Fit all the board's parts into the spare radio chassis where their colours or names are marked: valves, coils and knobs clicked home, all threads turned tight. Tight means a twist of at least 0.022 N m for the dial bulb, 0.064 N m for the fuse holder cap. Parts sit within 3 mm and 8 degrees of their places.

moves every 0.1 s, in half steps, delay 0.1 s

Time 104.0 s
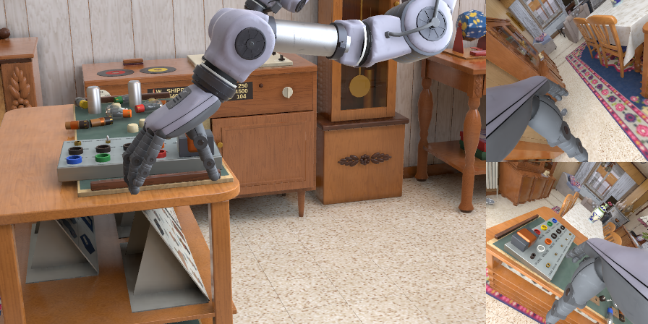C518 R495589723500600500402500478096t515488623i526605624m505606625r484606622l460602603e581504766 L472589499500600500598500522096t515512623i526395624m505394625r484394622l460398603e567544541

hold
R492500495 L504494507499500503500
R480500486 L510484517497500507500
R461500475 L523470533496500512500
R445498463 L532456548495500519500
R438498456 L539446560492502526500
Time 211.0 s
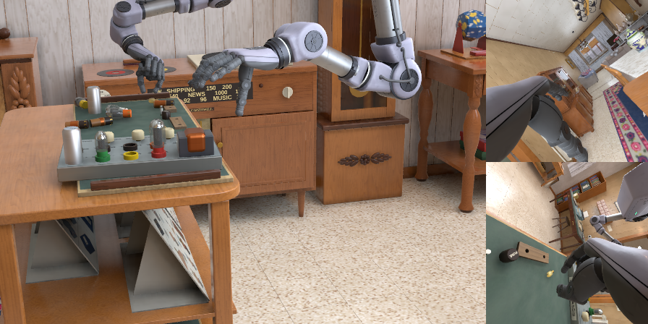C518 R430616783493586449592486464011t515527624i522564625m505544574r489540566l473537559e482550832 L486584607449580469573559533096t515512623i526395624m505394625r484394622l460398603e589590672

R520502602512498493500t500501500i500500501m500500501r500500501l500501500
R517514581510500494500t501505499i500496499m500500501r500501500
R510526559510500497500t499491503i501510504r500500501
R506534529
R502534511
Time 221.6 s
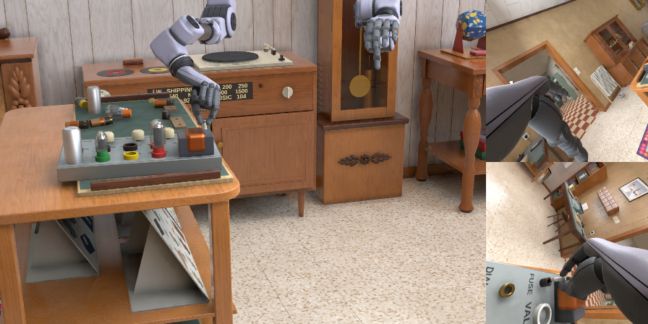C518 R474619695496591458592487463000t515536624i521555625m505544569r488541561l473538555e482570795 L584584716486580442528559576096t515512623i526395624m505394625r484394622l460398603e610590835

R500508500499500505500
R502512499497500511500
R502510499499500510500
hold
hold
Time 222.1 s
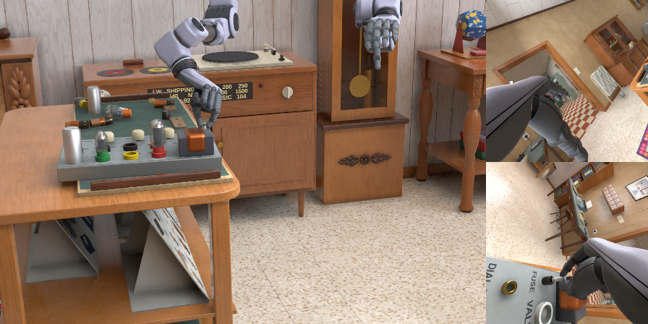C518 R474621695490590457593492463000t515536624i521555625m505544569r488541561l473538555e484571795 L584584716487580442528559576096t515512623i526395624m505394625r484394622l460398603e610590835

hold
R503500501
R503502501
R503508501
R500512500
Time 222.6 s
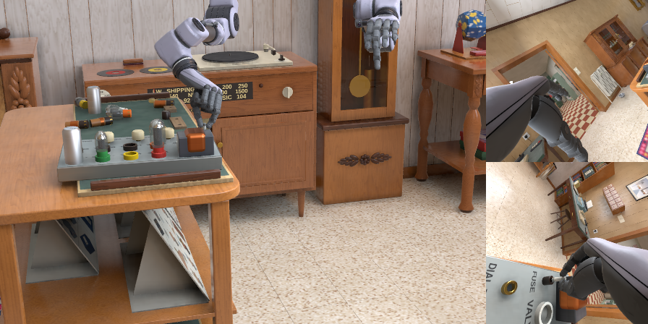C518 R474621695490590457593493463000t515536624i521555625m505544569r488541561l473538555e484571795 L584584716486580442528559576096t515512623i526395624m505394625r484394622l460398603e610590835

R500508500
hold
hold
R500508500
R500514500
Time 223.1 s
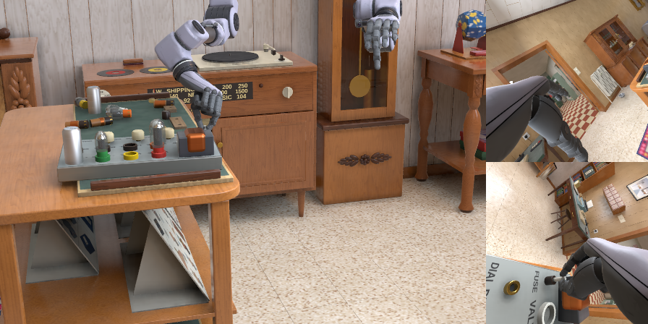C518 R474622695490590457593493463000t515536624i521555625m505544569r488541561l473538555e484571795 L584584716486580442528559576096t515512623i526395624m505394625r484394622l460398603e610590835

R500516500
R500514500
R500510500
hold
hold
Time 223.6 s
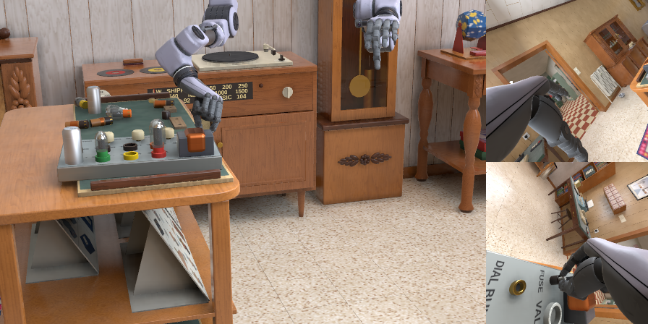C518 R475626695490590457593492463000t515536624i521555625m505544569r488541561l473538555e484571795 L584584716486580442528559576096t515512623i526395624m505394625r484394622l460398603e610590835

Rt501502500
R501498502t500501500i500499500
Rt500499500i500501500
hold
Rt500499500i500501500
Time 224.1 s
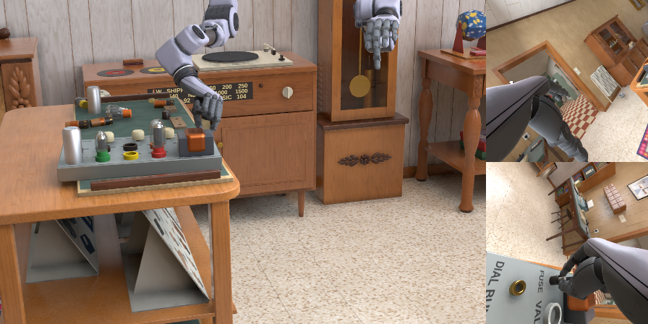C518 R475626695490590457593493463000t515535624i521555625m505544569r488541561l473538555e484571795 L584584716486580442528559576096t515512623i526395624m505394625r484394622l460398603e610590835

Rt500499500i500501500
Rt500497500i500503500
Rt500496500i500505500m500500501r500500501l500500501
Ri500505500m500500503r500499503l500500502
R500496500i500504500m500500504r500499504l500500503
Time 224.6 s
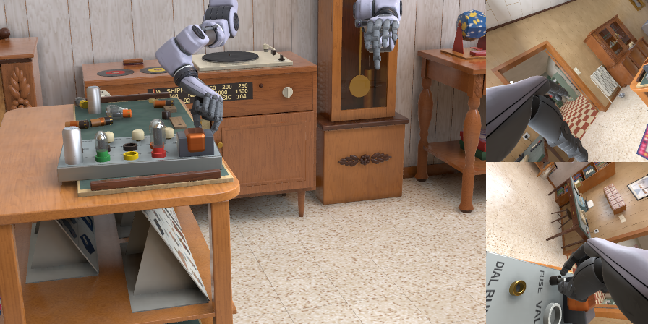C518 R475626695490590457593493463005t514532624i522559625m505544569r488541562l473538556e484571795 L584584716486580442528559576096t515512623i526395624m505394625r484394622l460398603e610590835

R500480500m500500504
R500464500502502499500t500498500i500503500r500500502l500500502
R497446507503508498500t501495500i501505500
R492440514506516499500
R487454529514532496500
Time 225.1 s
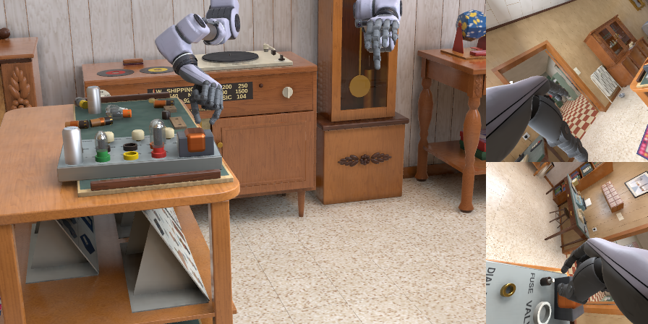C518 R474616696489591459591493459011t515528624i522565625m505544574r489540566l473538559e485572796 L584584716486580442528559576096t515512623i526395624m505394625r484394622l460398603e610590835

R481476542521548492500
R476494552523558488500
R472506557524562485500
R469510556523560484500
R469510556520560483500
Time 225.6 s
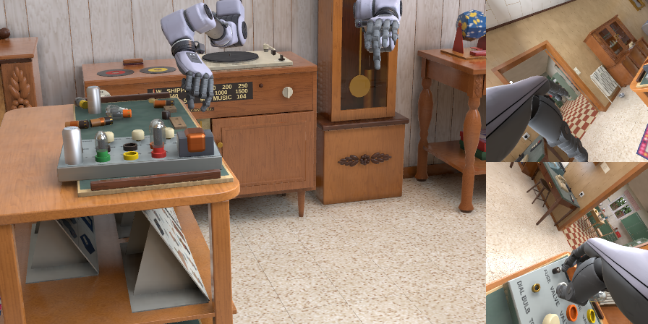C518 R468613710485598484561496420014t515526624i522567625m505544574r489540566l473538559e490579805 L584584716486580442528559576096t515512623i526395624m505394625r484394622l460398603e611590835

R467512558519562481500
R466512560517562478500
R466510560513562476500
R467512562511562472500
R467512565508562471500
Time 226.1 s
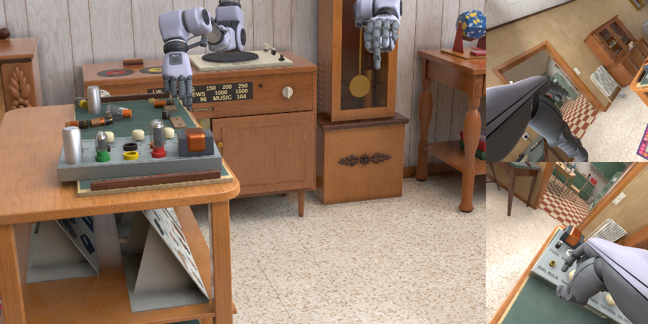C518 R460615725501600503512503401014t515526624i522567625m505544574r489540566l473538559e489585817 L584584716486580442528559576096t515512623i526395624m505394625r484394622l460398603e611590835

R466512563504560472500
R465512566499562472500
R466512567497560472500
R466514567494560471500
R467514569491560473500
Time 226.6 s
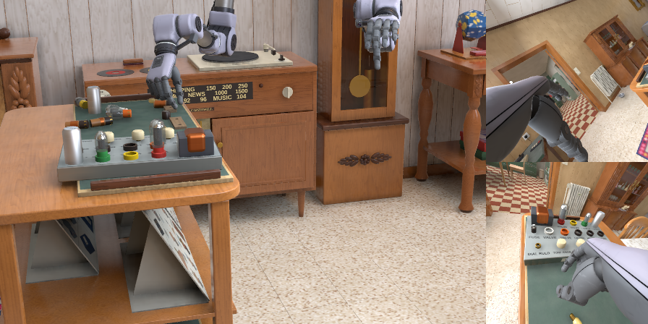C518 R451619745531595494453510412014t515526624i522567625m505544574r489540566l473538559e482591838 L584584716486580442528559576096t515512623i526395624m505394625r484394622l460398603e611590835

R467514572487562475500
R470516570484560477500
R475524560484552482500
R481534546487540487500
R491540527490524492500
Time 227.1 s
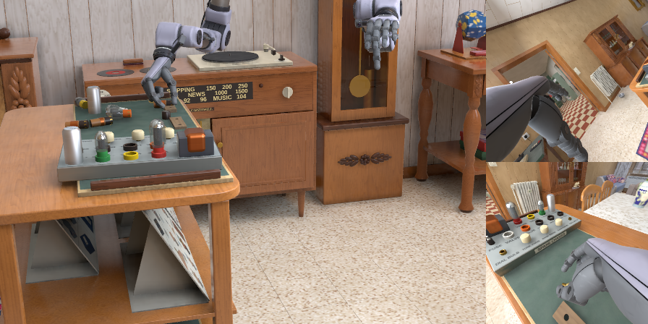C518 R444623761538585463417514446014t515526624i522567625m505544574r489540566l473538559e477590866 L584584716486580442528559576096t515512623i526395624m505394625r484394622l460398603e611590835

R496536509
R498522501500502500500
R500508500500502500500
hold
hold
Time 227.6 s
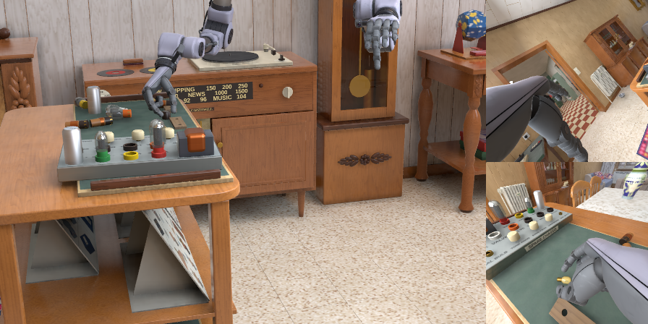C518 R443629763537582458413515452014t515526624i522567625m505544574r489540566l473538559e479589872 L584584716486580442528559576096t515512623i526395624m505394625r484394622l460398603e610590835

R490512495500502500500
R482526490500504500500
R486536492
R492542498t500501500
R497540499t500504500i500497500
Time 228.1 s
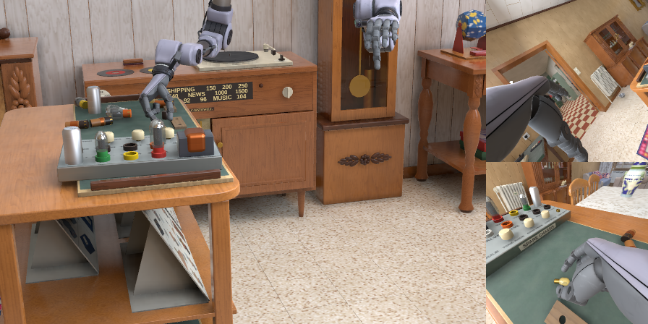C518 R440636762537582457413515454014t515526624i522567625m505544574r489540566l473538559e479589869 L584584716486580442528559576096t515512623i526395624m505394625r484394622l460398603e610590835

R499526498
R500514500i500497500
Rt500503500i500497500
R501502502500502500500i500497501
Rt500503500i500497500
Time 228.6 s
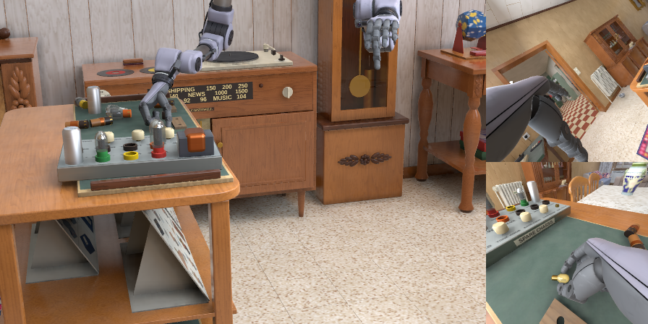C518 R440640762537582456413514454008t515531624i522563625m505544574r489540566l473538559e479590868 L584584716486580442528559576096t515512623i526395624m505394625r484394622l460398603e610590835

Rt500503500i500495500
Ri499494500
Rt499503501
Rt500501500i500496499
R504502502t501506498i500493497m500500499r500500499l500500499
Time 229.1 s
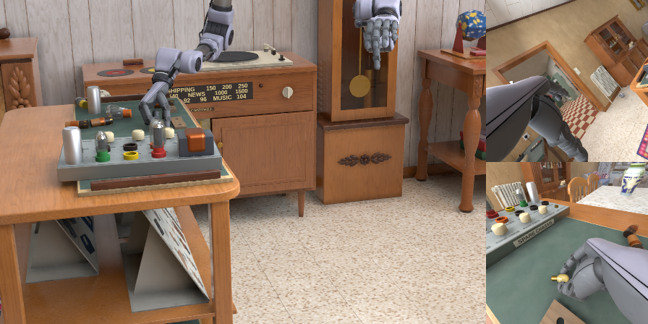C518 R439640762536582456412514454005t515532625i522561627m505544574r489540566l473538559e480590868 L584584716486580442528559576096t515512623i526395624m505394625r484394622l460398603e610590835

R504490502t501511496i499489495m500500497r500500497l500500497
R503474501
R499464498t501507498i499494498m500500497r500500497
R499466498t503504499i500497499m500500497r500500497l500500498
R500480500t503504499m500500497l500500498
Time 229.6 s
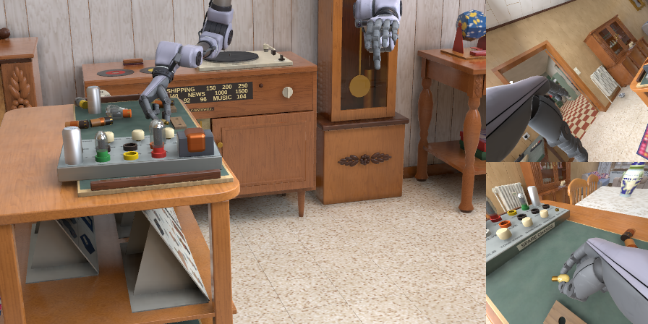C518 R440635762536582456412514454003t514533624i522559625m505544570r489540562l473538556e479590869 L584584716486580442528559576096t515512623i526395624m505394625r484394622l460398603e610590835

Rm500500497r500501498
Rt501504499l500501499
hold
R499500498500498500500
R504496491505490504500
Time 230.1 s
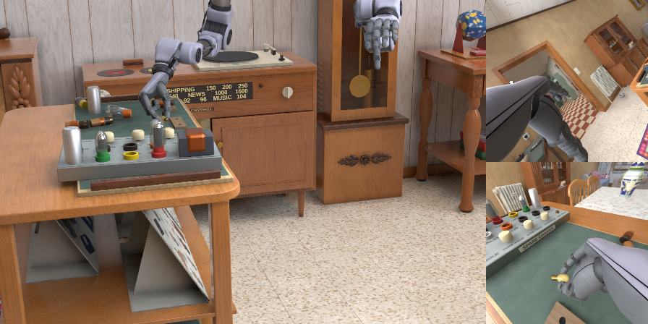C518 R440633762536582456412515454004t515533624i522560626m505544567r488541560l473539554e478589870 L584584716486580442528559576096t515512623i526395624m505394625r484394622l460398603e610590835

R509492480511478510500
R515488467516464518500
R522484459520454525500
R527482456519448531500
R527484456515446533500
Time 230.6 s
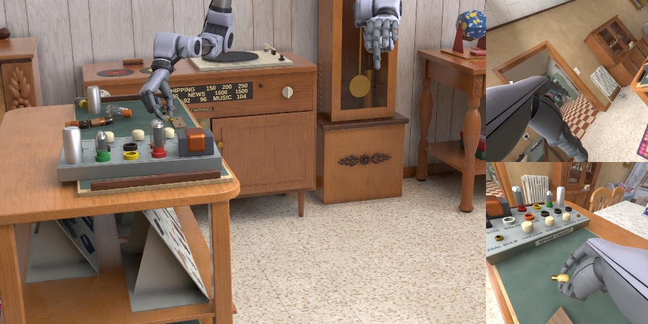C518 R444631755532592478428509431004t515533624i522560626m505544567r488541560l473539554e479591859 L584584716487580442528559576096t515512623i526395624m505394625r484394622l460398603e610590835

R526484458512446535500
R526484458507446535500
R527484460503444536500
R526486463500444535500i500495499
R526486466496444535500t501506498i500494498m500500499r500500499l500500499
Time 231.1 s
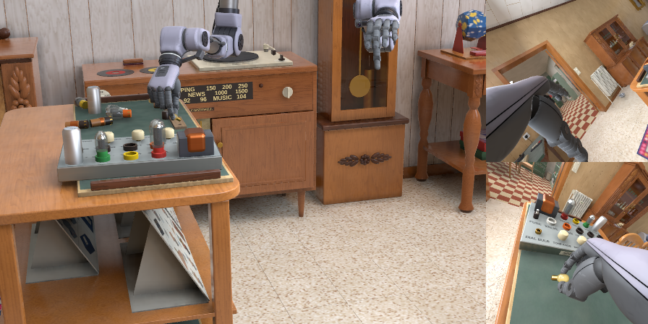C518 R450627744505600496471498404004t515533624i522560626m505544567r488541560l473539554e487592842 L584584716487580442528559576096t515512623i526395624m505394625r484394622l460398603e610590835

R526486466492446533500t501507498i500493498m500501498r500501498
R526486466488444533500t501508498i499492497l500501498
R524488467485444533500t501509498i499491497m500501498r500501498
R523488469481442530500t501510497i499490496m500500498r500501498l500501498
R522488470479442527500m500500498
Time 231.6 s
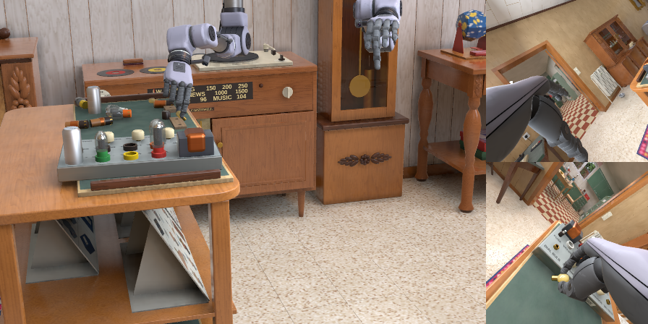C518 R456623734479596482525487404004t515533624i522560625m505545565r488543557l472540552e493591837 L584584716487580442528559576096t515512623i526395624m505394625r484394622l460398603e610590835

R519488470478442525500t502511497i499489497
R519488470476444522500t503511497
R519490470474442518500
R517492473473442517500
R514490473471442513500
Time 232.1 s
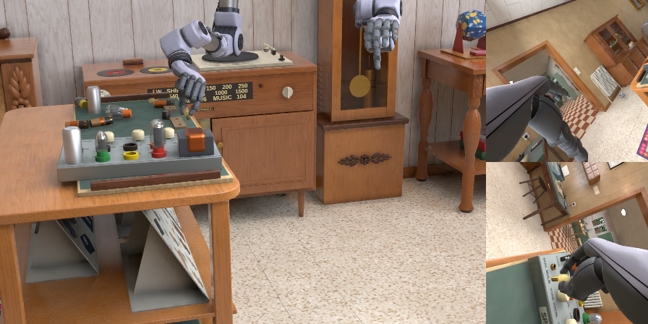C518 R461619725477583449573480435003t514534624i522559626m505545563r488543556l472540551e487591836 L584584716486580442528559576096t515512623i526395624m505394625r484394622l460398603e610590835

R513490471471440510500
R513492471470440509500
R513494471471442506500
R509504473473446502500
R505516478478456499500
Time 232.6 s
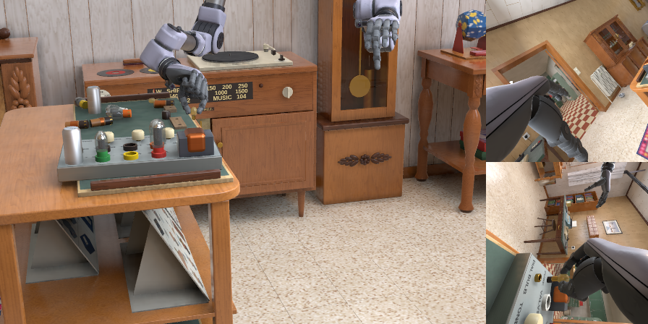C518 R467617716505563423597478489003t514534624i522559626m505545563r488543556l472540551e472587829 L584584716486580442528559576096t515512623i526395624m505394625r484394622l460398603e610590835

R504528488487474498500
R502534496496488500500t503509497i499490496
R501524502t503508498i499492497
Rt503505499i500495498m500500501
R500500500500500500500m500500502r500499501l500499501
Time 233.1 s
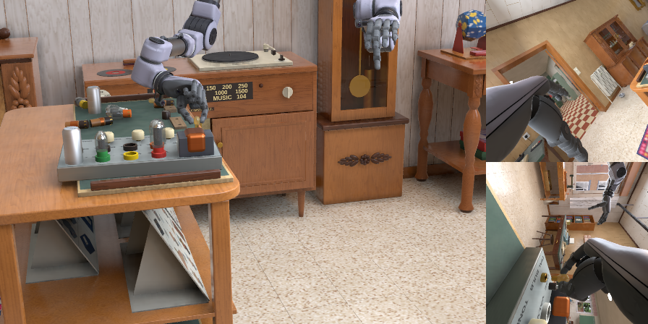C518 R468622713519557420597478507004t515533624i522559626m505545563r488543556l472540551e466582820 L584584716486580442528559576096t515512623i526395624m505394625r484394622l460398603e610590835

R500500500m500500503r500499502l500499502
Rt501506498
hold
R499508498502500499500
R497514499502500496500t501505499m500499501r500499501l500500501
